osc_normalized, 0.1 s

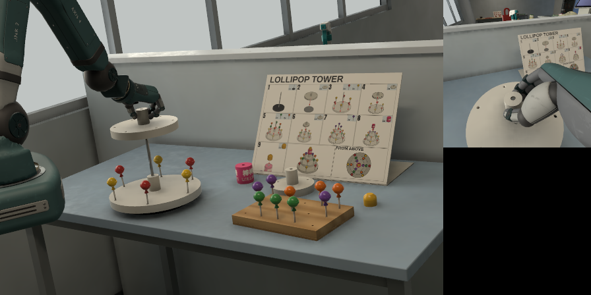R 428 370 251, 2 69 -72, 100 -2 1, 24, tips 15 28 124, 21 66 125, 4 67 125. Base. Camera 30 -1349 598, 32 91 -26, 92 -36 -13

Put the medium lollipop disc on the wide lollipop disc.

[-0.001, -0.002, -0.114, 0.000, 0.000, 0.000, 0.81, -0.007, 0.004, 0.002, 0.000, 0.000, 0.000, 0.000, 0.000, 0.000, 0.000, 0.000, 0.000]
